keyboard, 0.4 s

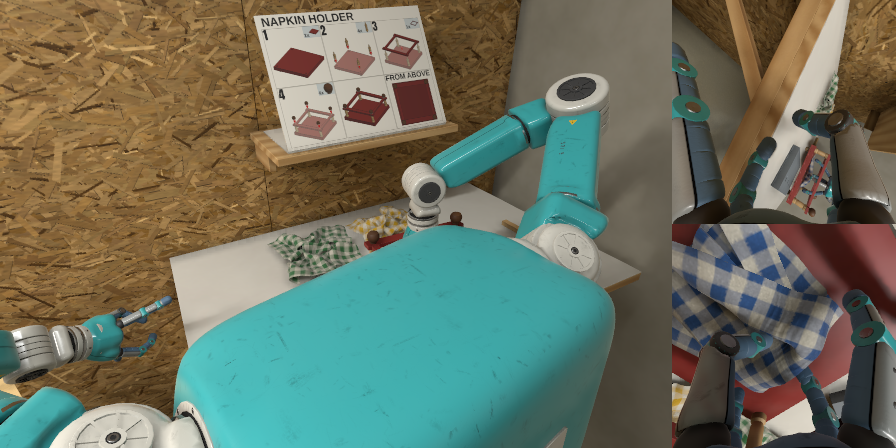R 161 536 721, 5 100 1, -93 5 -37, 32, tips 0 -23 123, 71 0 123, 0 22 124, -71 0 123. L -401 569 625, 43 49 76, -58 -50 65, 26, tips 0 20 123, 94 0 110, 0 -20 123, -92 0 112. Base. Camera 603, -2 49 87, 100 4 0

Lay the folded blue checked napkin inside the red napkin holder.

R> a4 r19 s2 k3 j7 x2 middle 0 1 -1 L> x1
